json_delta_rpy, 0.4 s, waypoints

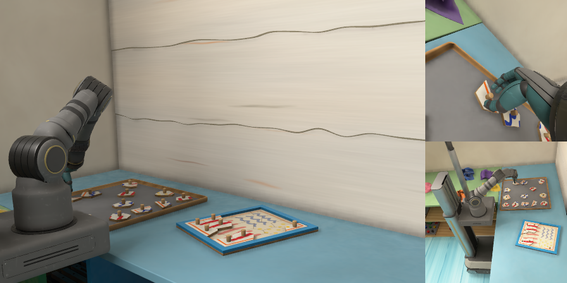R 354 460 800, 0 0 -100, 15 99 0, 27, tips 13 19 104, 18 59 105, 4 59 105. Base. Camera -424 -1091 1228, 68 71 -16, 72 -69 -3

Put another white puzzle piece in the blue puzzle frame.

{"arm": {"position": {"x": -0.3, "y": 0.0, "z": -8.6}, "grip": 0.33, "thumb": {"thumb_x": 0.2, "thumb_y": 0.3, "thumb_z": 0.0}, "index": {"index_x": 0.0, "index_y": -0.1, "index_z": 0.0}, "middle": {"middle_x": 0.0, "middle_y": -0.1, "middle_z": 0.0}}, "base": {"forward": 0.1, "left": 0.0, "turn_left": 0.0}}
